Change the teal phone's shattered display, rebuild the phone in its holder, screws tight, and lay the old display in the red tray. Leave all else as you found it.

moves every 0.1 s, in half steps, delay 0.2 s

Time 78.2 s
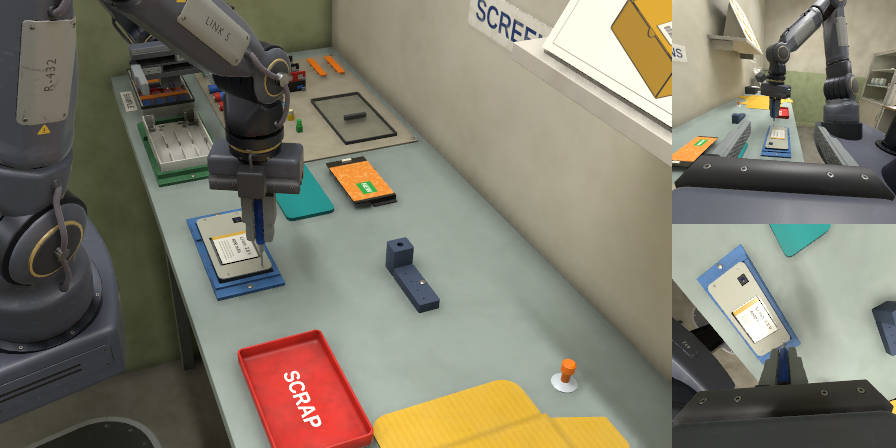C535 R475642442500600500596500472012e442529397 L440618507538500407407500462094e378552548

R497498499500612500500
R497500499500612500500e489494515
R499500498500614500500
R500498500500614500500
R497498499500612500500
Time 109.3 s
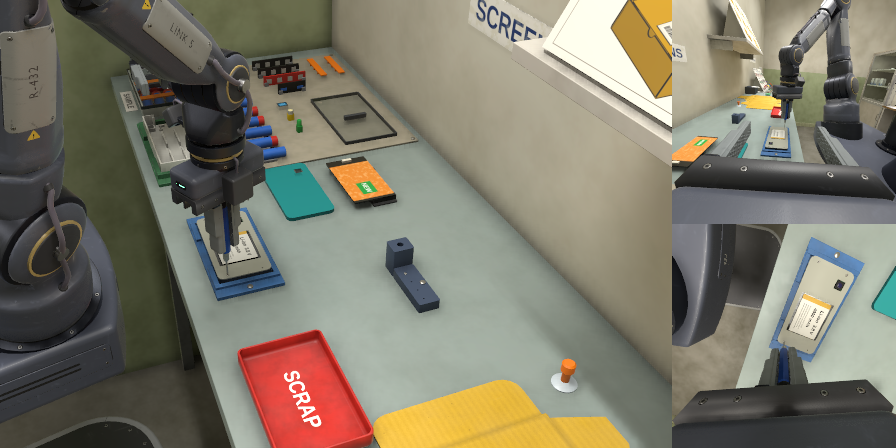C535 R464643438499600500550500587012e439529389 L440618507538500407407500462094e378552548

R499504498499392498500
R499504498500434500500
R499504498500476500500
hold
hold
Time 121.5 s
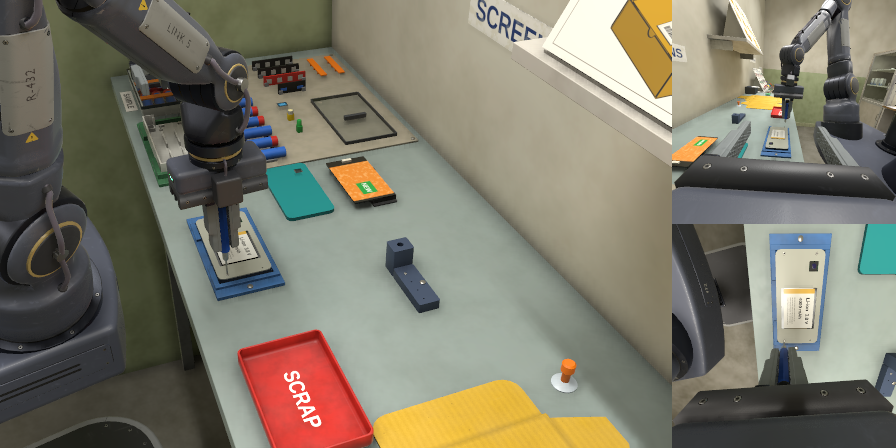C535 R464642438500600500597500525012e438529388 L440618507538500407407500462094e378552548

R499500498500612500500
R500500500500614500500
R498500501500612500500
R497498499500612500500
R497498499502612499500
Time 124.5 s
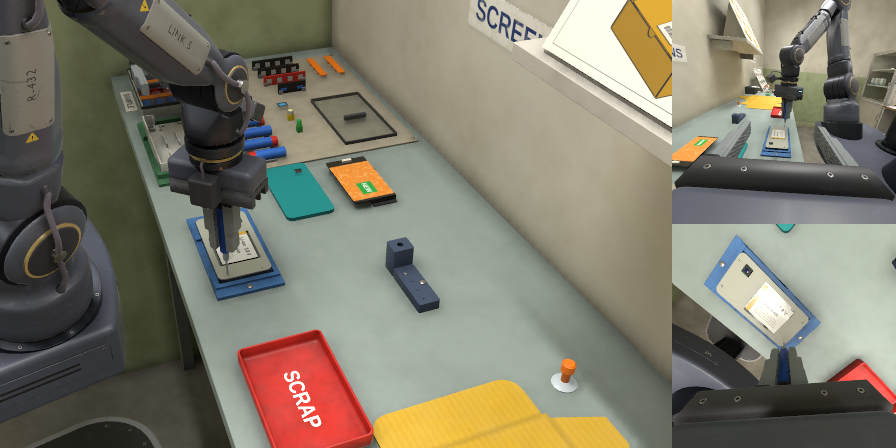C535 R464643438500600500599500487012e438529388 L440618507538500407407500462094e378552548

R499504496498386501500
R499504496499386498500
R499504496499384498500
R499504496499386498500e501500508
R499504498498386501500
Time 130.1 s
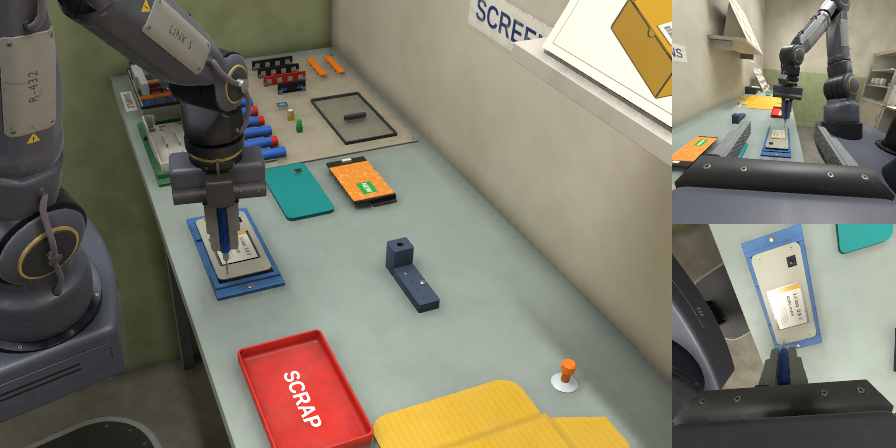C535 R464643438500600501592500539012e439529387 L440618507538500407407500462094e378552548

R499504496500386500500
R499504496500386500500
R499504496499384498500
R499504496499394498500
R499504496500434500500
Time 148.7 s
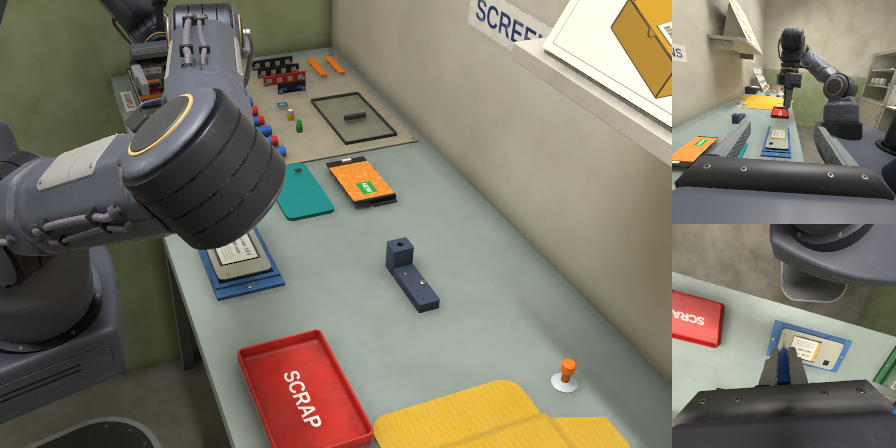C535 R464631438500600500449500586012e472562360 L440618507538500407407500462094e378552548

R497510499500604500500
R499516498500604500500
R500524500500600500500
R498526501502588499500e476466528
R497524499502568499500e489480521
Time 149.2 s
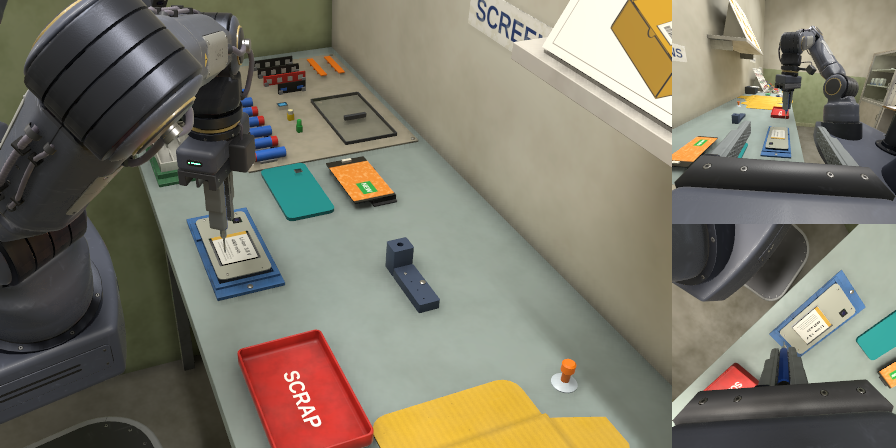C535 R464635438500600500544500590012e459547366 L440618507538500407407500462094e378552548

R499520498500546500500e497490516
R499512498500522500500
R497504499500506500500
hold
hold
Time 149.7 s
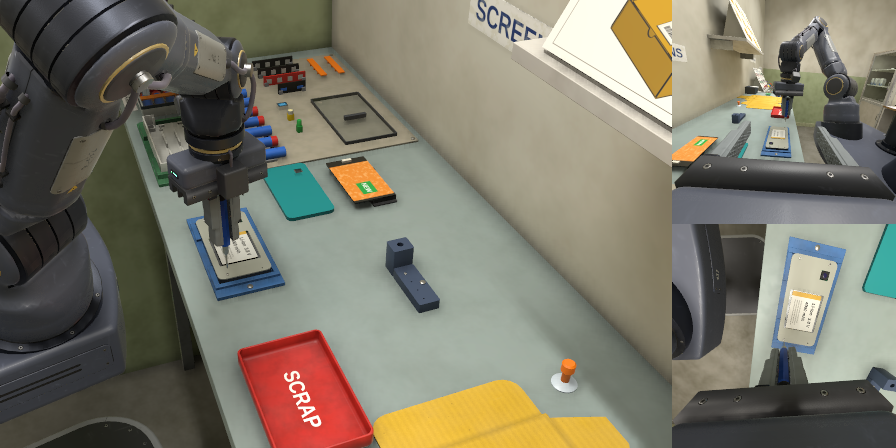C535 R464640438500600500580500560012e457544370 L440618507538500407407500462094e378552548

R499498498
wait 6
R497504499
R497508499
R499510498
R499508498
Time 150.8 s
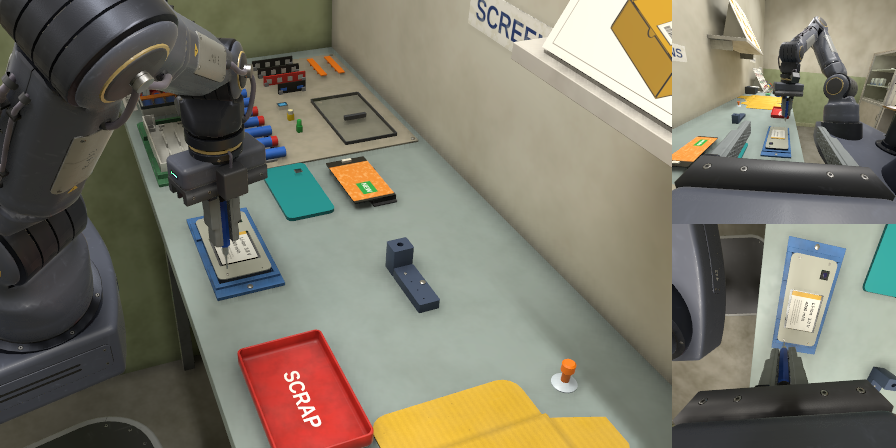C535 R464641438500600500580500560012e458544370 L440618507538500407407500462094e378552548

hold
R498502501500510500500
R497502499500550500500
R499502498500592500500
R499502498500612500500e472472523
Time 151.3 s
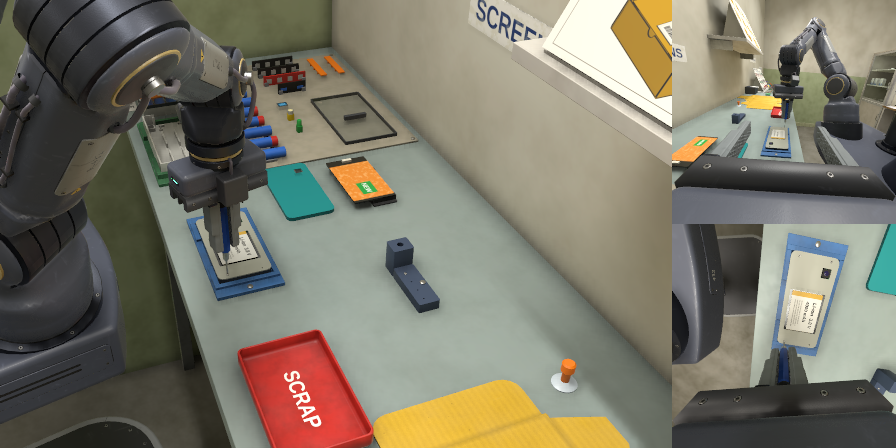C535 R464642438500600500585500553012e458543371 L440618507538500407407500462094e378552548

R499502498500618500500
R497502499500618500500
R497504499500618500500e487488516
R497504499500620500500
R499504498500618500500
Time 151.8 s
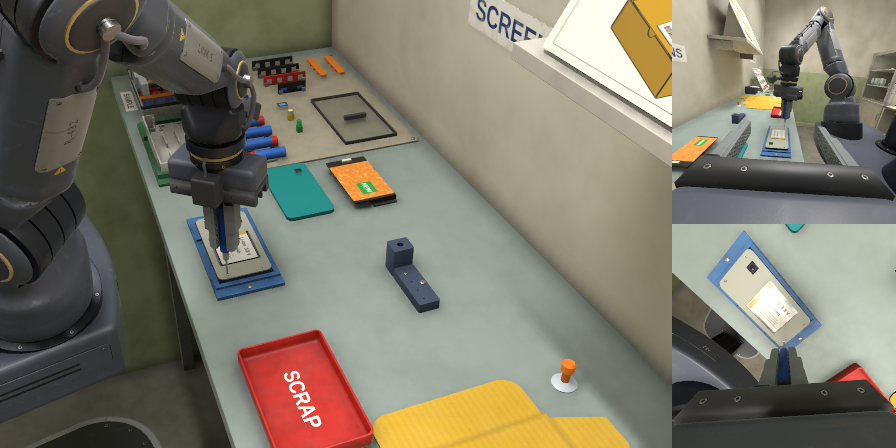C535 R464643438500600500588500452012e450536377 L440618507538500407407500462094e378552548

R499504498500616500500
R497504499500618500500
R497504499500618500500e498496505
R497504499502618499500
R499504498502616499500
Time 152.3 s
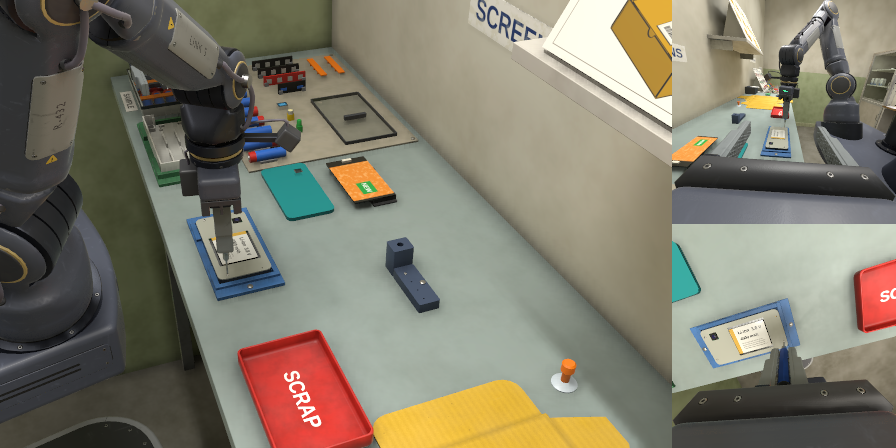C535 R464643438500600499495499400012e447534380 L440618507538500407407500462094e378552548

R497504499500618500500
R497504499500618500500
R499504498502614499500
R499504498503584501500
R499504498500550500500
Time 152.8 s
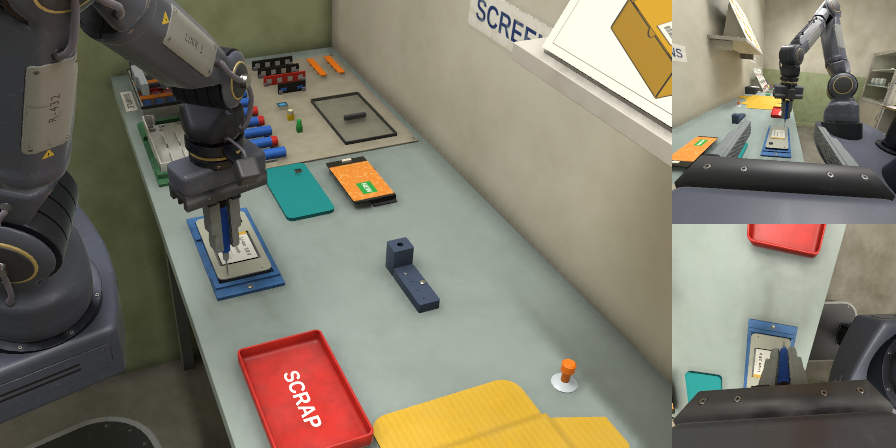C535 R464643438500600499409500460012e445533382 L440618507538500407407500462094e378552548

R497504499500536500500
R497504499500534500500
R497504499500532500500e507504497
R497504499500532500500
R499504498503532501500e495496508
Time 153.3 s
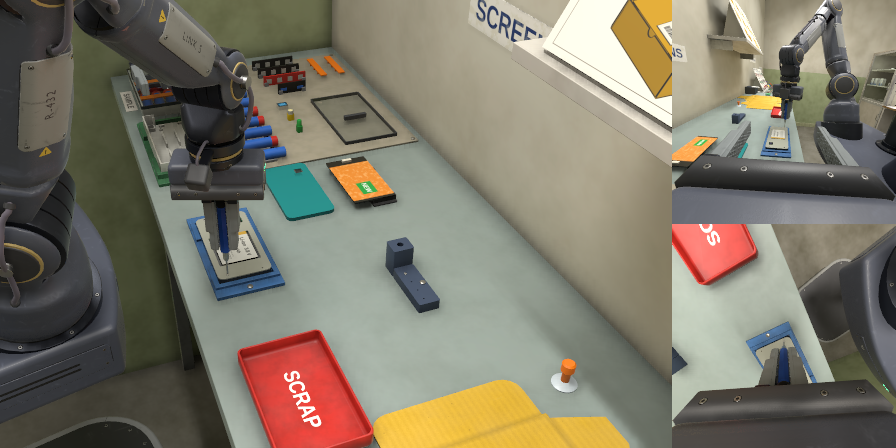C535 R464643438500600499400500504012e445533382 L440618507538500407407500462094e378552548

R499504498502522499500
hold
R497502499500502500500
hold
R499504498500496500500
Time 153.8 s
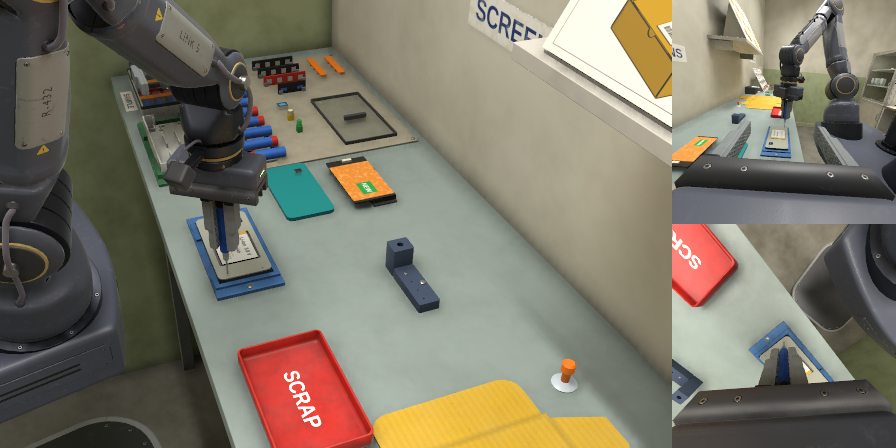C535 R464643438500600500403500523012e443532383 L440618507538500407407500462094e378552548

R497504499500460500500
R497504499500414500500
R497504499501388502500
R499504498501382502500
R497504499500380500500
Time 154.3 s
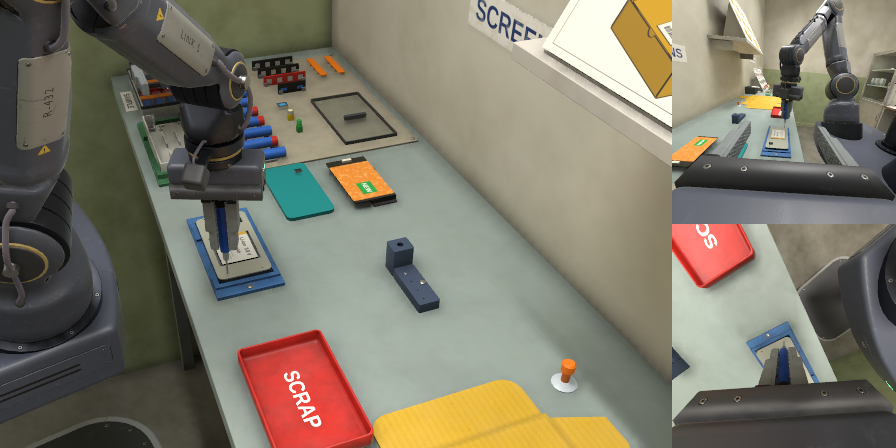C535 R464643438500600500402500481012e444532383 L440618507538500407407500462094e378552548

R497504499500380500500
R497504499501380502500
R499504498501382502500
R497504497500382500500
R497504497500384500500
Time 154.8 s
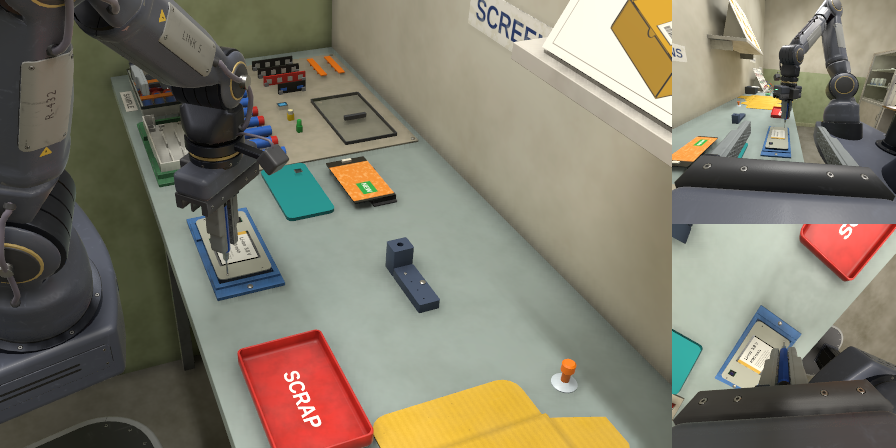C535 R464643438500600500475500403012e445532382 L440618507538500407407500462094e378552548

R499504496500382500500
R499504498501380502500
R499504498500382500500e516508492
R499504498500380500500
R499504496500380500500
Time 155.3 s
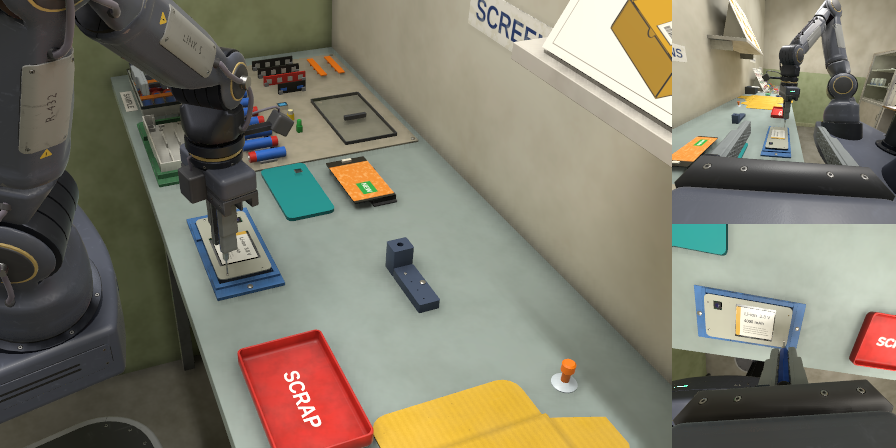C535 R464643438500600500575500434012e446533381 L440618507538500407407500462094e378552548

R499504496500382500500
R499504496500382500500
R499504498500382500500e519512488
R499504498500382500500
R499504498502380499500
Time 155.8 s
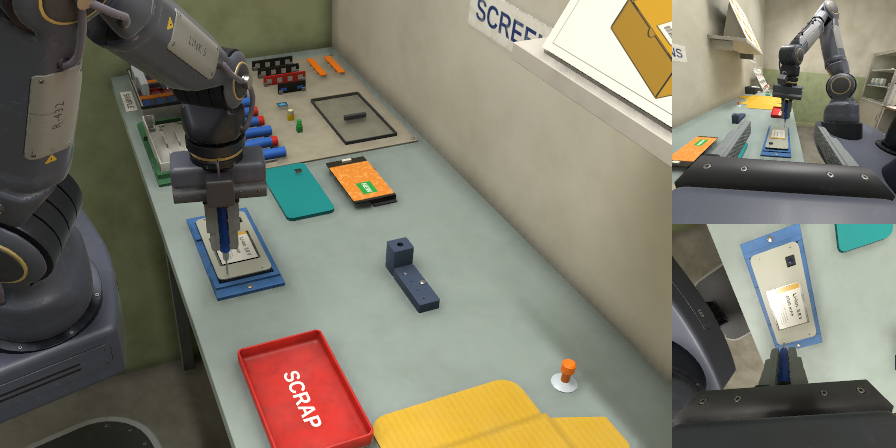C535 R464642438500600500592500539012e448535379 L440618507538500407407500462094e378552548

R499504496502382499500e522516483
R497504497502382499500
R497506499500382500500
R497506499500384500500
R499504498500420500500
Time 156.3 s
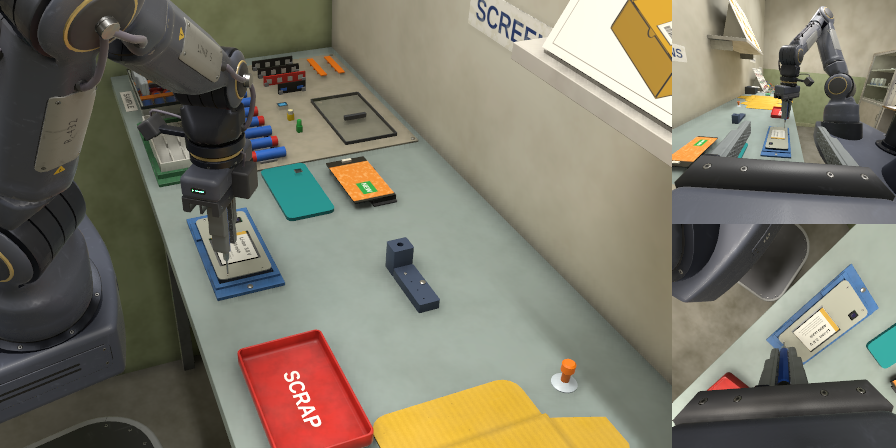C535 R464642438500600500506500600012e453539375 L440618507538500407407500462094e378552548

R499504496500468500500
hold
hold
R499474498e474490493
R499444496e436470494
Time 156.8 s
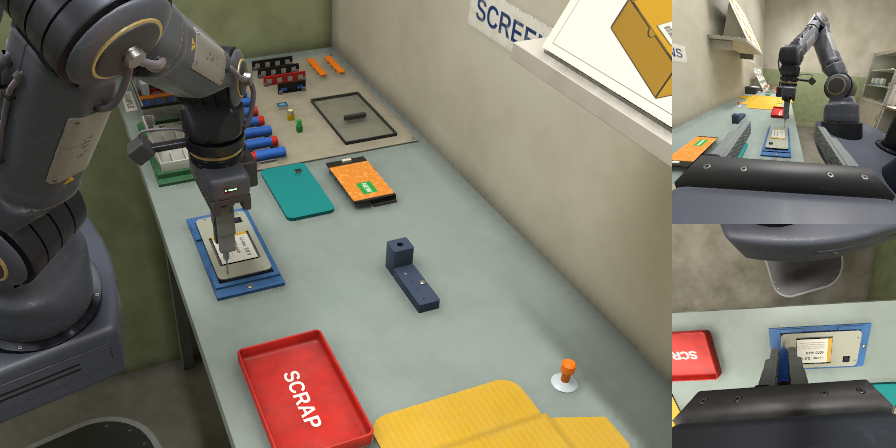C535 R464642438500600500460500592012e456541373 L440618507538500407407500462094e378552548

R497432497e428468495
R497454499e459484494
R497482499e488496496
Re499500498
hold
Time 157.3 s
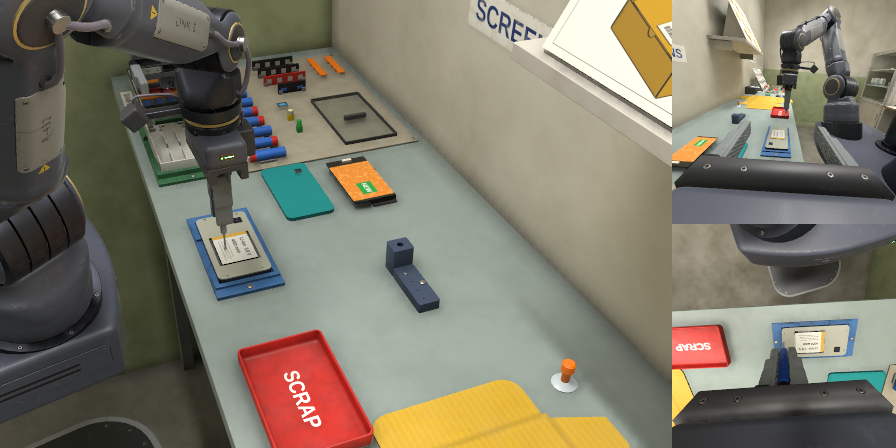C535 R464631438500600500460501592012e443536372 L440618507538500407407500462094e378552548

hold
R499498498
hold
hold
R523502498502518499500
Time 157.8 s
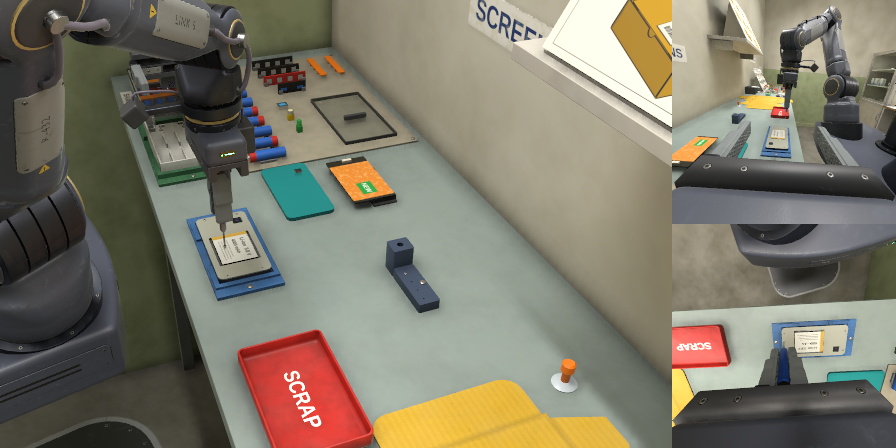C535 R464631438500600500460500592012e443536372 L440618507538500407407500462094e378552548

R550504496502540499500
R578506498500564500500
R602512498500582500500
R614516496500590500500
R617516494499598498500
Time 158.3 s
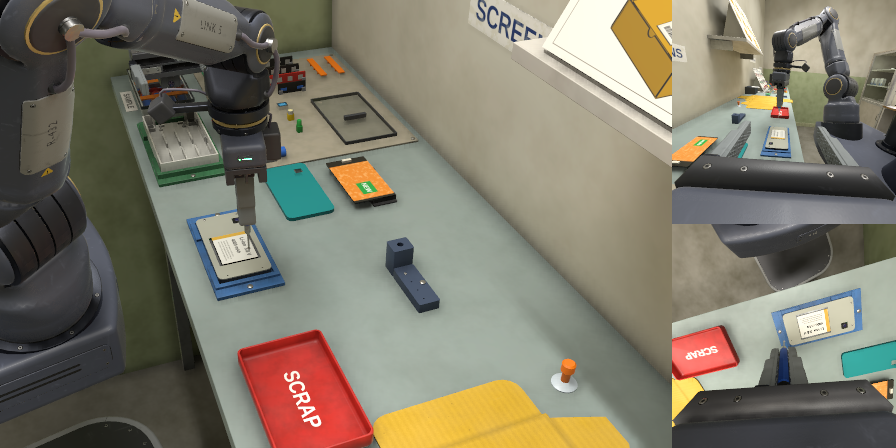C535 R477632438499600500496500600012e453540373 L440618507538500407407500462094e378552548

R618514496499598498500e567540513
R618514496499596498500e568544515
R609518495499584498500
R601518496499572498500
R577514499501550497500
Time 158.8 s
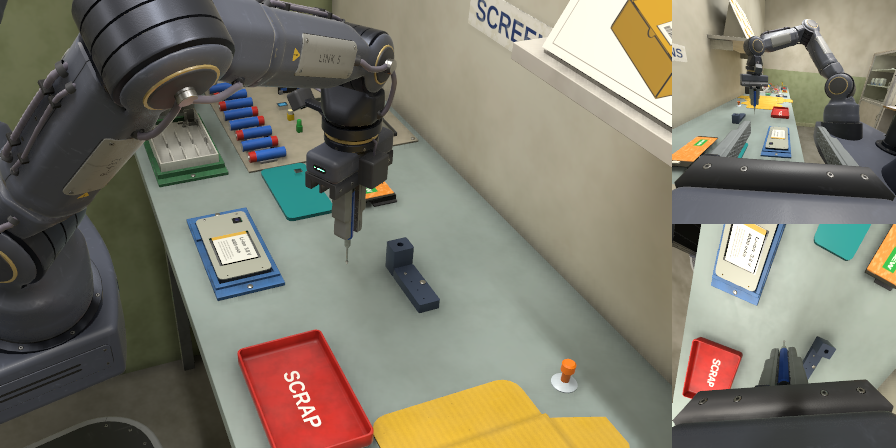C535 R510637437499600500575501566012e471551377 L440618507538500407407500462094e378552548

R549510499501530497500
R523504498
R504500500500502500500
hold
hold
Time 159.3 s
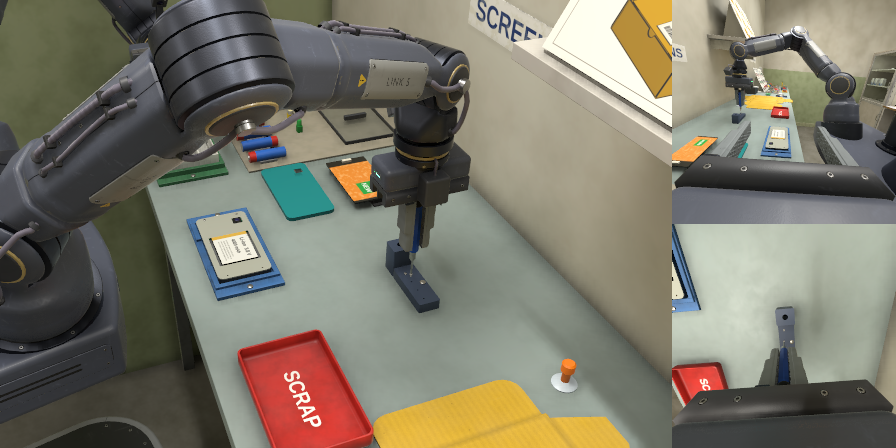C535 R525640437500600500593500537012e477556380 L440618507538500407407500462094e378552548

hold
hold
hold
hold
hold
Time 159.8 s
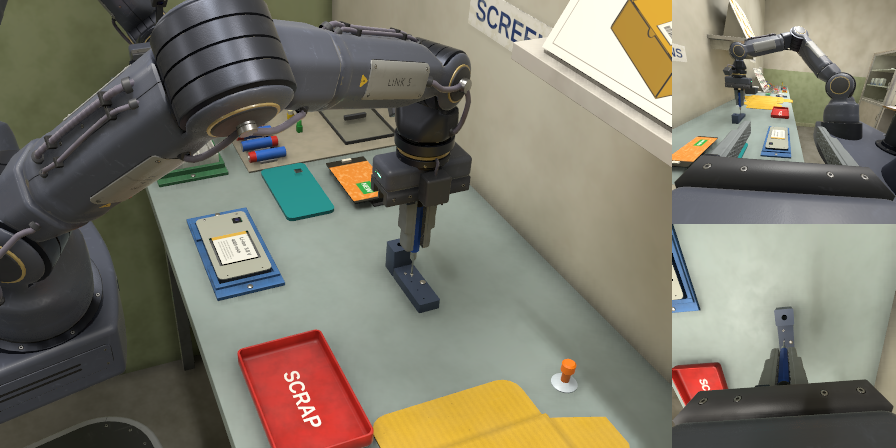C535 R525640437500600500593500537012e477556380 L440618507538500407407500462094e378552548

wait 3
R497502499
R497508499
R499508498
R499506498
R497504499
R497504499
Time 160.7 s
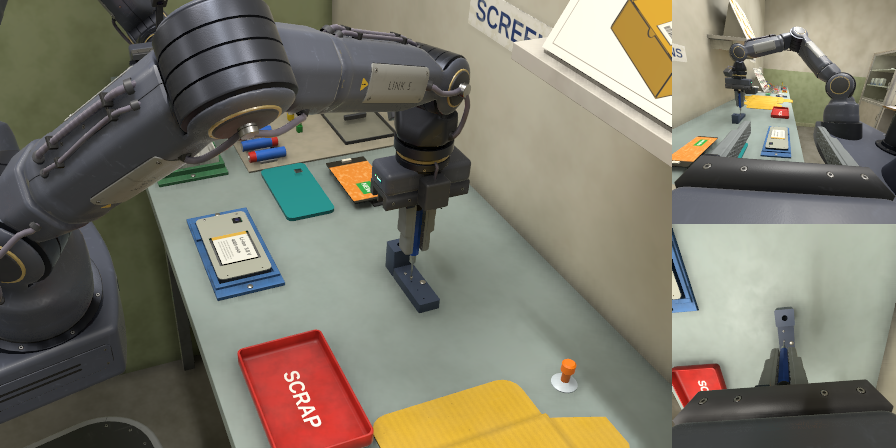C535 R525642437500600500593500537012e478556380 L440618507538500407407500462094e378552548

hold
R498500501
hold
hold
hold
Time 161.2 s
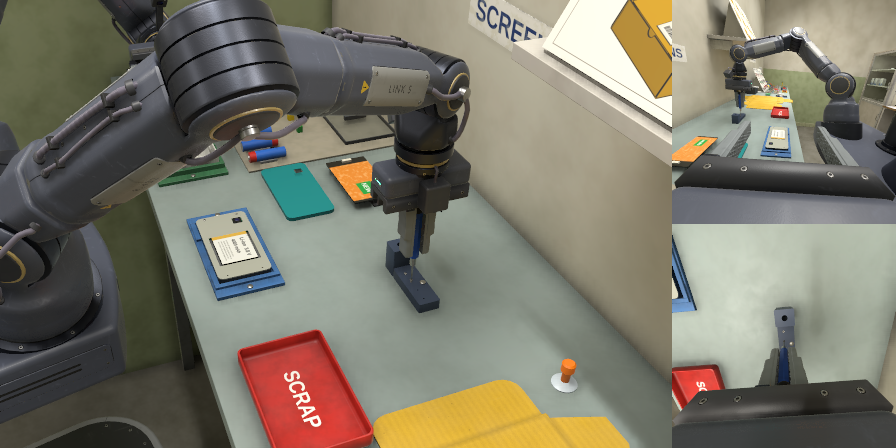C535 R525643437500600500593500537012e478557380 L440618507538500407407500462094e378552548

R499498498
R499496498
hold
hold
R497498499
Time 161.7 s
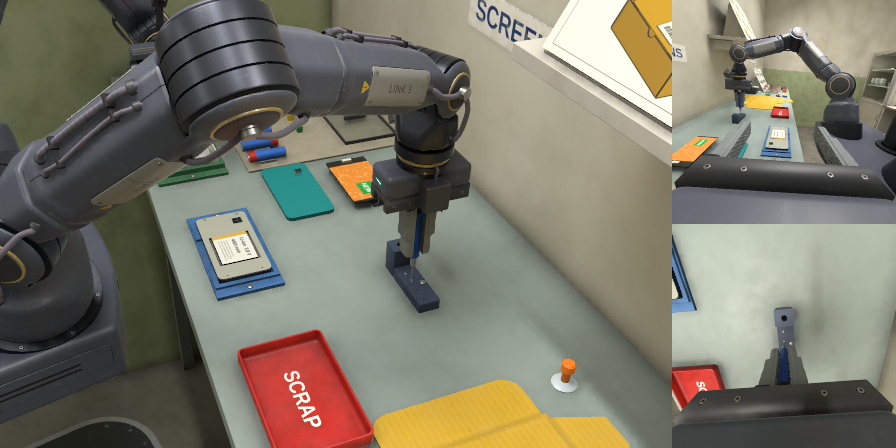C535 R525643437500600500593500537012e478557380 L440618507538500407407500462094e378552548

R497500499
R497502499
hold
hold
R498490501
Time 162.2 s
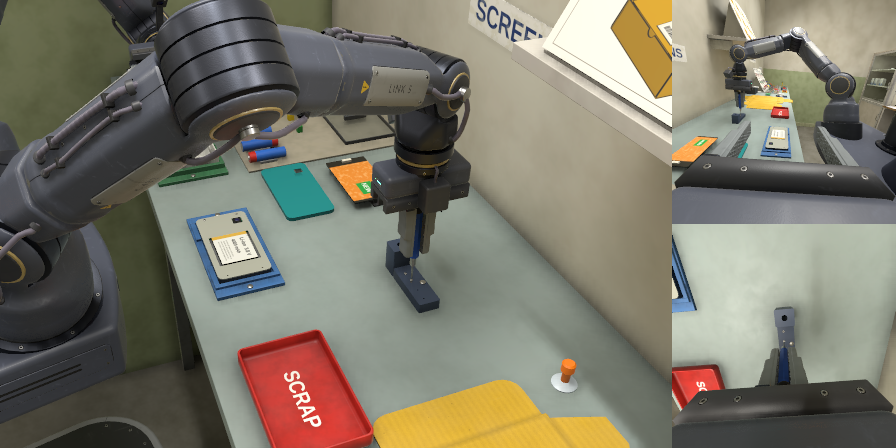C535 R525643437500600500593500537012e478557380 L440618507538500407407500462094e378552548

R498480501
R498482501
hold
hold
hold
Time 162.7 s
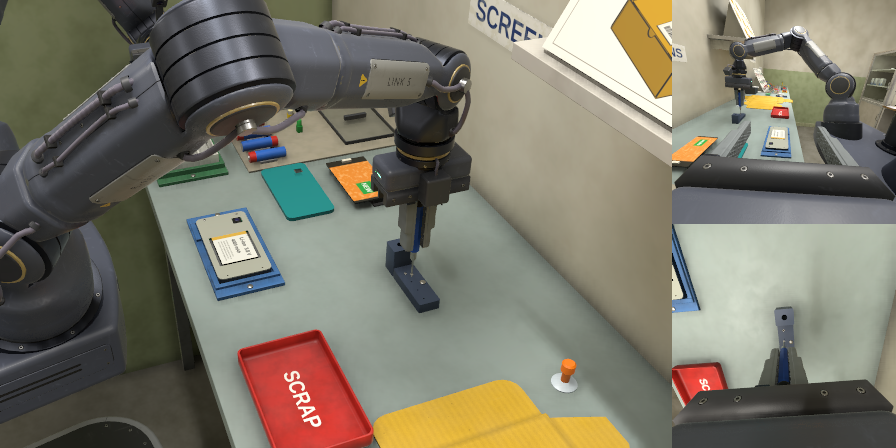C535 R525640437500600500593500537012e477555380 L440618507538500407407500462094e378552548

hold
hold
hold
hold
R497504499
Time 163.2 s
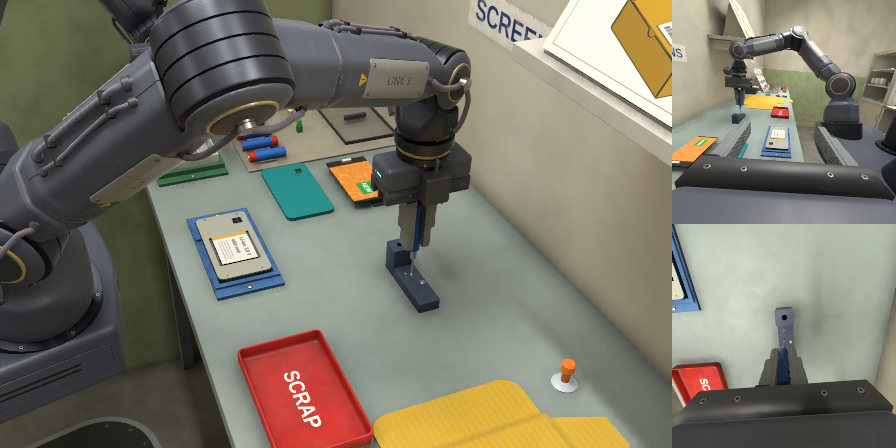C535 R525640437500600500593500537012e477556380 L440618507538500407407500462094e378552548

R499510498
R499510498
R497506499
R497502499
R497502499
R499502498
